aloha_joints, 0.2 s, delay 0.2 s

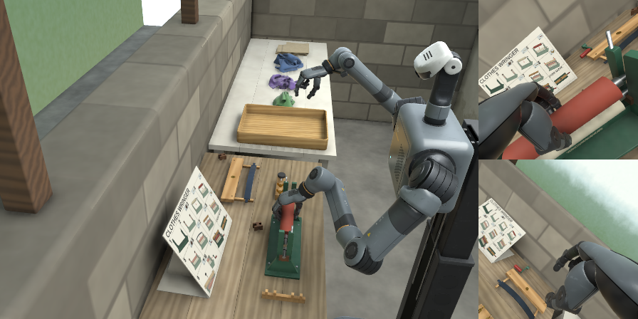R joints -19 58 50 124 85 -75 -7, 446 -486 475, 29 7 -96, 93 24 29, 25, tips 17 18 123, 26 75 125, 6 44 75, -13 40 67. L joints 28 18 -69 105 -4 -87 78, 459 -67 157, 0 -1 -100, -100 0 0, 41, tips 17 -17 124, 26 -75 125, 6 -75 125, -15 -75 120. Torso joints 791. Base. Camera 455 1258 1225, 12 -84 -53, -99 -16 2
[0.490, 0.309, -1.207, 1.824, -0.072, -1.520, 1.369, 0.43, 0.017, -0.017, 0.124, 0.026, -0.075, 0.125, 0.006, -0.075, 0.125, -0.015, -0.075, 0.120, -0.328, 1.013, 0.874, 2.171, 1.478, -1.315, -0.117, 0.26, 0.017, 0.018, 0.123, 0.026, 0.075, 0.125, 0.006, 0.044, 0.075, -0.013, 0.040, 0.067, 0.791, 0.000, 0.000, 0.000]

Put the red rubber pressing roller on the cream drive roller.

[0.487, 0.308, -1.210, 1.814, -0.077, -1.509, 1.371, 0.28, 0.019, -0.056, 0.111, 0.025, -0.054, 0.120, 0.006, -0.060, 0.121, -0.015, -0.069, 0.119, -0.328, 1.012, 0.875, 2.171, 1.478, -1.315, -0.118, 0.26, 0.017, 0.018, 0.123, 0.026, 0.076, 0.125, 0.006, 0.044, 0.074, -0.013, 0.040, 0.066, 0.791, 0.000, 0.000, 0.000]
